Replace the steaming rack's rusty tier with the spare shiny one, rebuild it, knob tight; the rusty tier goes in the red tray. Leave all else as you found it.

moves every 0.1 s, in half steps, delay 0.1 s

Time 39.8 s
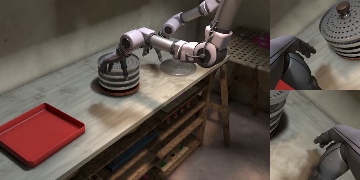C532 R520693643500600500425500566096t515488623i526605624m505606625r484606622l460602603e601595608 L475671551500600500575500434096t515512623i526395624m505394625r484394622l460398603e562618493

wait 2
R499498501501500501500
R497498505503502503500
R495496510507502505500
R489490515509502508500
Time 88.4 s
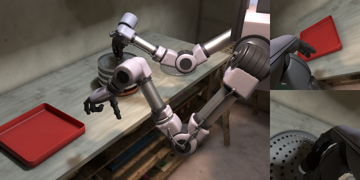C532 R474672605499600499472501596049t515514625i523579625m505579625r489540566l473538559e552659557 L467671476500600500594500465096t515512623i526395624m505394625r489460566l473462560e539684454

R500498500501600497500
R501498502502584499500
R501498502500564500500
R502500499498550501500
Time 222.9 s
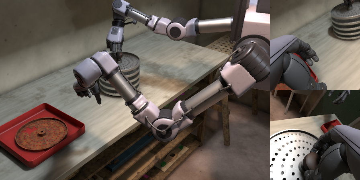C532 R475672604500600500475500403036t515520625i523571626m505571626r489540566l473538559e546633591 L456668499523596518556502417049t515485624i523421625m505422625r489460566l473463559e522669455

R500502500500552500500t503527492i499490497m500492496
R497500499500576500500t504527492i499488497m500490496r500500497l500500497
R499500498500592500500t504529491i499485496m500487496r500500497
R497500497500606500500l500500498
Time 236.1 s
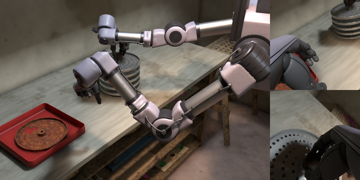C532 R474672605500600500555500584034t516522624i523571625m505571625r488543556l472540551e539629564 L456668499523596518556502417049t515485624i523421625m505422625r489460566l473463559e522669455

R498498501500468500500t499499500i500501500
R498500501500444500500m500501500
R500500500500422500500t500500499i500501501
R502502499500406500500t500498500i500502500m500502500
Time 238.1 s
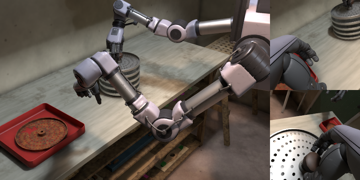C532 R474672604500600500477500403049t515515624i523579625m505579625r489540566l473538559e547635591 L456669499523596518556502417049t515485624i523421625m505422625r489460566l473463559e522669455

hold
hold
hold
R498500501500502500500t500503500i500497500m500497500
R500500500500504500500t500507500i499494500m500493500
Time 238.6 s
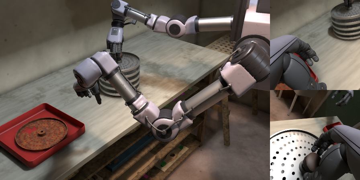C532 R475672604500600500482500402049t515515624i523579625m505579625r489540566l473538559e545629591 L456668499523596518556502417049t515485624i523421625m505422625r489460566l473463559e522669455

R500500500500508500500t500510500i499491500m500490500
R500502500500510500500t500511500i499489500m500489500
R499500498500516500500t500502500i500500499m500500499
R499502498500528500500t501512497i500497499m500498498r500500498l500500498
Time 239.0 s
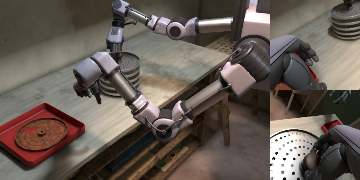C532 R474672604500600500477500403036t515520625i523572626m505571626r489540566l473538559e546633591 L456668499523596518556502417049t515485624i523421625m505422625r489460566l473463559e522669455

R500502500500554500500t503524493i499493497m500493496r500500497
R500502500500576500500t504528492i499489498m500490497l500500497
R499502498498592501500t504529492i499485497m500487497r500500497
R499500496498600501500t504527492m500487496r500500497l500500498
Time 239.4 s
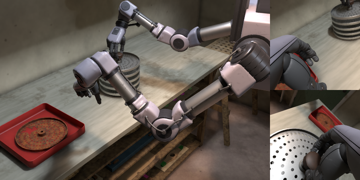C532 R474672605500600501443501418035t514522624i523572625m505571624r489540563l473538557e552649590 L456668499523595518556502417049t515485624i523421625m505422625r489460566l473463559e522669455

R499500496500606500500t504528492l500500498
R499502496500608500500r500500497l500500498
R499502498500606500500
R497502499500598500500r500501497l500501498
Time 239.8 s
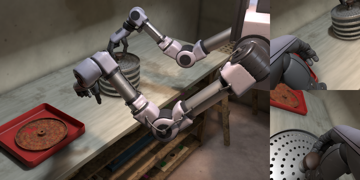C532 R474672605500600500401500483034t513521624i523571625m505570625r489540560l473538555e558664577 L456669499523595518556502417049t515485624i523421625m505422625r489460566l473463559e522669455

R497500499500594500500
R499500498502586499500
R497502499502582499500t507529491r500501499l500501498
R497500499501582497500
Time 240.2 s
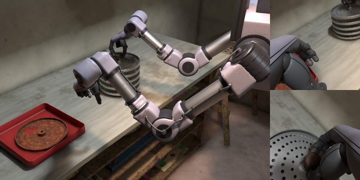C532 R474672605500600499414500551034t512522624i523571625m505570625r488541557l473538553e557665562 L456669499523596518556502417049t515485624i523421625m505422625r489460566l473463559e522669455

R497500499501582497500
R497502499502582499500
R500500500500494500500t509529491r500501499l500501500
hold
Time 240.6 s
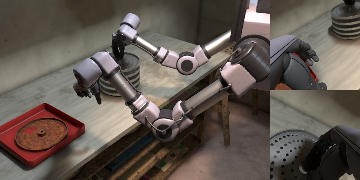C532 R474672605500600499459500591034t510522624i523571625m505570625r488542557l472539551e553660557 L456669499523596518556502417049t515485624i523421625m505422625r489460566l473463559e522669455

hold
Rm500490497
hold
Rt504524493i499487496m500492497
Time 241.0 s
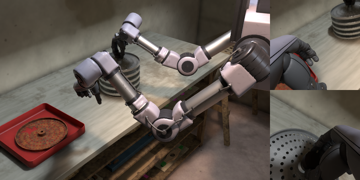C532 R475672605500600499443501582034t516522624i523572625m505569624r488543556l472540551e554662557 L456669499523596518556502417049t515485624i523421625m505422625r489460566l473463559e522669455

R495498498500498500500t502510498i499494499m500496499
Rt500499500i500500501m500500499
Ri500501500m500501500
R495496498
R497482497t501500500i500501499m500501500
R500464500t501499500i500502500m500502500
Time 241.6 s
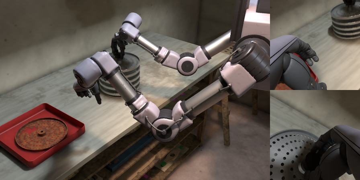C532 R474672605500600499443501582038t515519624i523573625m505571625r488543556l472540551e554662557 L456669499523596518556502417049t515485624i523421625m505422625r489460566l473463559e522669455

R513450512t500495500i501505500m500505500r500499502l500499502
R530448529t499492500i501508500m500509500r500499505l500499504
R548456548t499490500i501510500m500511500r500499505l501498505
R561470558t500490500i501511500m500512500r500499505l500498505
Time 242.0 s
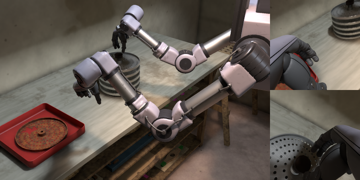C532 R477662608500600499443500582047t516515624i523578625m505577625r488542558l472539553e552659560 L456668499523596518556502417049t515485624i523421625m505422625r489460566l473463559e522669455

R564478561t500490500i501511500m500512500r500499505l500499504
R564480561502500499500i501507500m500508500r500499504
R557482553r500499503l500500502
R549484545t500498500r500499502
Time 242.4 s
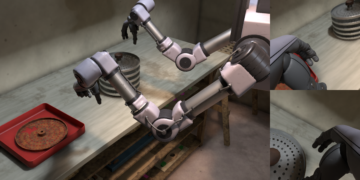C532 R491657621499600500443500582072t515504624i525591625m505591625r489541564l473538558e555663571 L456668499523595519556503417049t515485624i523421625m505422625r489460566l473463559e522669455

R537488535
R524492525
R514494514
hold
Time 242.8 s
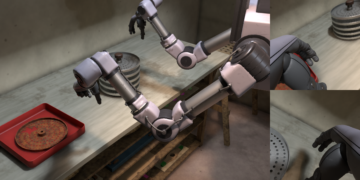C532 R499654629500600500443500582075t515502624i525592625m505592625r489540566l473538560e559664579 L456668499523595519556503417049t515485624i523421625m505422625r489460566l473463559e522669455

hold
hold
R484506485t500502500i500497500m500497500
R467514470t500503500i500498500m500498500
